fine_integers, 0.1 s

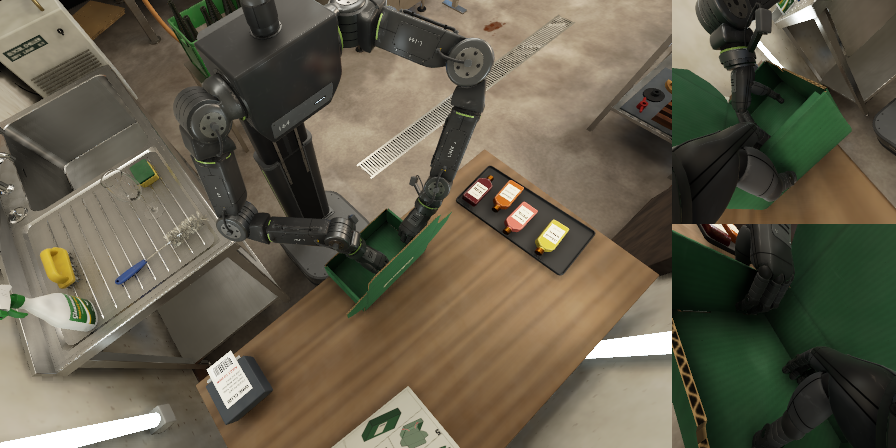R 459 -69 14, 3 -3 -100, 90 44 2, 75, tips 14 -5 104, 18 82 105, 2 83 105, -11 83 102, -23 82 89. L 459 75 28, 7 3 -100, -4 100 3, 4, tips 13 -33 103, 17 -49 104, 4 -50 105, -10 -51 101, -23 -50 92. Base. Camera 664 -282 945, -38 21 -90, 65 75 -10
45921,-6917,1392,16349,26305,-87,7465,1386,-469,10419,1767,8236,10550,238,8275,10533,-1061,8273,10210,-2301,8176,8900,45930,7489,2811,-597,30711,419,391,1312,-3302,10264,1661,-4938,10390,375,-4968,10468,-1038,-5134,10126,-2322,-5027,9180,0,0,0

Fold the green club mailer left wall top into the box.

45765,-6906,278,16409,26324,-117,7277,2287,-132,10498,1772,8228,10474,130,8657,10611,-1065,8282,10211,-2275,8216,8899,45812,7161,2946,-593,30727,414,0,1719,-6124,8646,1647,-3790,9942,376,-4003,10042,-1037,-4990,10114,-2322,-4827,9180,-6,-5,1
